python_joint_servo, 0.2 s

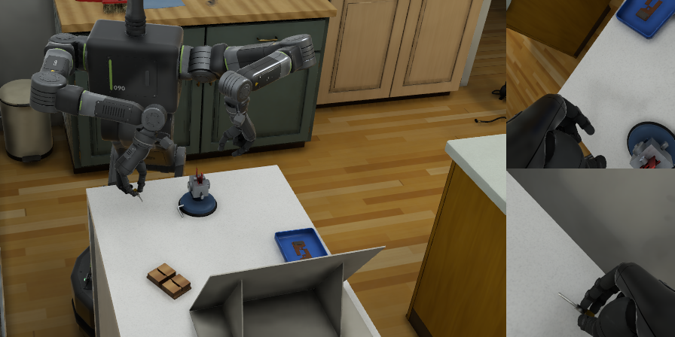R joints 98 -3 -97 87 -103 103 -36, 440 72 75, -2 17 -99, 58 -80 -15, 7, tips 16 36 125, 21 57 126, 4 58 125, -13 51 122, -28 53 109. L joints 144 62 -132 110 113 -101 137, 357 329 185, -6 -49 -87, 21 -86 47, 18, tips 15 -24 124, 15 -70 126, 7 -44 74, -10 -40 66, -21 -39 59. Torso joints 312. Base. Camera 2086 355 1339, -82 2 -57, -3 100 8
right.servo_j([1.717, -0.045, -1.698, 1.518, -1.804, 1.797, -0.634])
right.gripper.move(0.007)
right.move_thumb(0.016, 0.036, 0.125)
right.move_index(0.021, 0.057, 0.126)
right.move_middle(0.004, 0.058, 0.125)
right.move_ring(-0.013, 0.051, 0.122)
right.move_little(-0.028, 0.053, 0.109)
left.servo_j([2.517, 1.087, -2.305, 1.924, 1.981, -1.769, 2.400])
left.gripper.move(0.018)
left.move_thumb(0.015, -0.024, 0.124)
left.move_index(0.015, -0.070, 0.126)
left.move_middle(0.007, -0.044, 0.074)
left.move_ring(-0.010, -0.040, 0.066)
left.move_little(-0.021, -0.039, 0.059)
torso.move(0.312)
base.move(0.000, 0.000, 0.000)

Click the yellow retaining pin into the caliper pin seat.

right.servo_j([1.753, -0.039, -1.702, 1.574, -1.866, 1.722, -0.837])
right.gripper.move(0.000)
right.move_thumb(0.016, 0.045, 0.122)
right.move_index(0.021, 0.052, 0.124)
right.move_middle(0.004, 0.054, 0.124)
right.move_ring(-0.013, 0.052, 0.122)
right.move_little(-0.027, 0.053, 0.109)
left.servo_j([2.519, 1.088, -2.305, 1.923, 1.981, -1.770, 2.399])
left.move_thumb(0.015, -0.023, 0.124)
left.move_middle(0.006, -0.044, 0.074)
left.move_little(-0.021, -0.040, 0.059)
